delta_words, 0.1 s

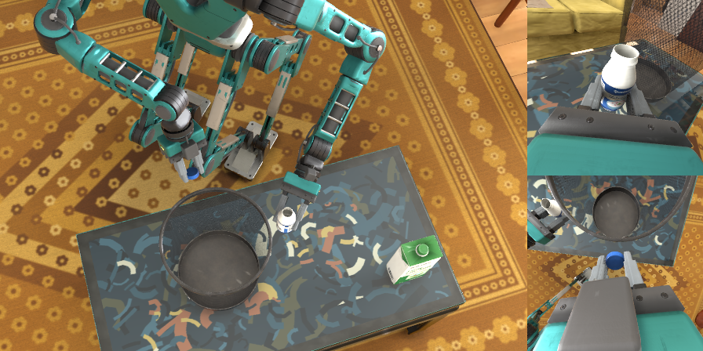R -122 1444 620, 16 92 -36, -82 -8 -56, 32. L 112 1643 566, -39 32 -86, -91 0 41, 42. Camera 2181, 3 92 39, 100 -3 0

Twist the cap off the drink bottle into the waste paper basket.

R right 6 up 11 near 21 tipnear 3 tipright 2 close 32 L right 41 down 4 near 26 ccw 9 close 10
